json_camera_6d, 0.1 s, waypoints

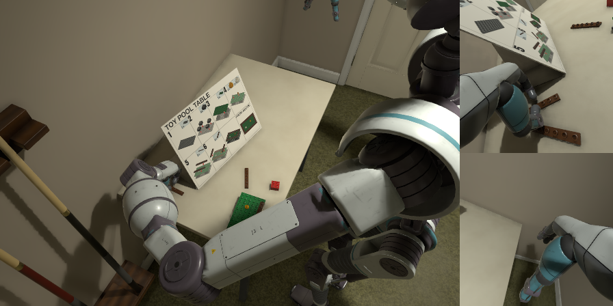R 387 -600 1401, 0 61 80, -77 -51 39, 119, tips 21 -14 152, 30 130 154, 6 130 155. L -231 130 1305, -1 60 80, -44 72 -54, 4, tips 24 -41 133, 27 -76 135, 8 -54 90. Camera 1866, 0 -61 -80
{"right": {"position": [0.387, -0.600, 1.401], "rotation": [-0.643, 0.610, -0.463, -0.766, -0.510, 0.392], "gripper": 0.119, "thumb": [0.021, -0.014, 0.152], "index": [0.030, 0.130, 0.154], "middle": [0.006, 0.130, 0.155]}, "left": {"position": [-0.231, 0.130, 1.305], "rotation": [0.896, 0.359, -0.261, -0.444, 0.715, -0.539], "gripper": 0.004, "thumb": [0.024, -0.041, 0.133], "index": [0.027, -0.076, 0.135], "middle": [0.008, -0.054, 0.090]}}

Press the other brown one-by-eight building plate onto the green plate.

{"right": {"position": [0.387, -0.599, 1.401], "rotation": [-0.642, 0.610, -0.463, -0.766, -0.510, 0.391], "gripper": 0.119, "thumb": [0.021, -0.013, 0.152], "index": [0.030, 0.130, 0.154], "middle": [0.006, 0.130, 0.155]}, "left": {"position": [-0.232, 0.131, 1.305], "rotation": [0.892, 0.365, -0.265, -0.451, 0.713, -0.537], "gripper": 0.006, "thumb": [0.024, -0.039, 0.134], "index": [0.027, -0.077, 0.135], "middle": [0.008, -0.054, 0.092]}}
